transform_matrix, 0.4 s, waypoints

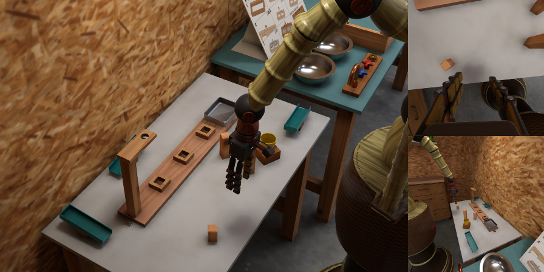R 371 348 166, 2 6 -100, 20 -98 -5, 58. Base. Camera -412 1194 1415, 55 -49 -68, -67 -74 0
matrix: 0.980 0.197 0.020 0.371 0.196 -0.979 0.055 0.348 0.030 -0.050 -0.998 0.166; gripper: 0.058
base: 0.000 0.000 0.000

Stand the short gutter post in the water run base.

matrix: 0.804 0.576 0.149 0.361 0.561 -0.817 0.131 0.423 0.197 -0.022 -0.980 0.122
